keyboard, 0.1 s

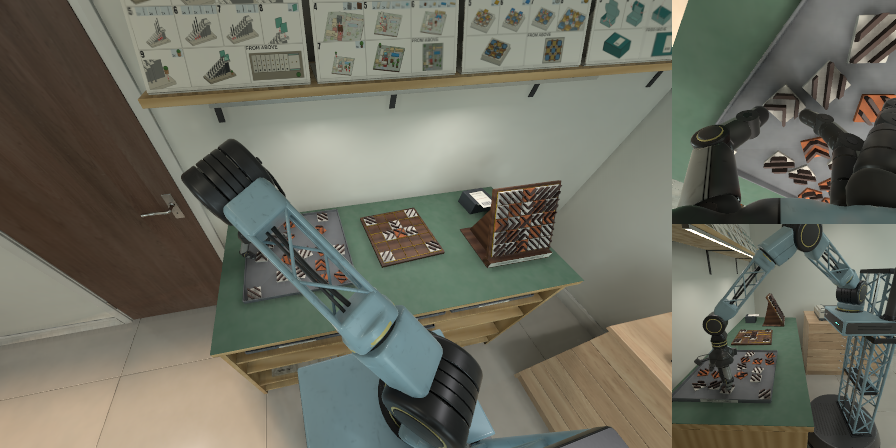R -332 865 648, 0 100 0, 65 0 76, 41, tips 0 -33 176, 30 125 157, 0 31 178, -30 125 157. Base. Head -14 47. Camera 920, 0 73 68, 100 0 0

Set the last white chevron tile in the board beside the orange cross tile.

> f3
